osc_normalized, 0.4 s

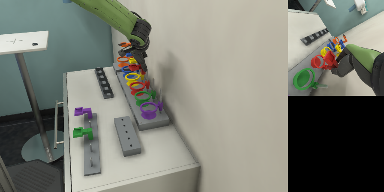R 333 -651 171, 29 -24 -93, 67 74 2, 6, tips 16 32 124, 16 60 126, 7 45 62, -10 43 55. Base. Camera -467 -1031 602, 76 36 -54, 42 -91 0

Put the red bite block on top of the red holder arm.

[0.244, 0.015, 0.040, -0.065, -0.096, -0.129, 1.00, -0.003, -0.007, 0.004, 0.000, 0.000, 0.000, 0.000, 0.000, 0.000, 0.000, 0.000, 0.000, 0.000, 0.000, 0.000]
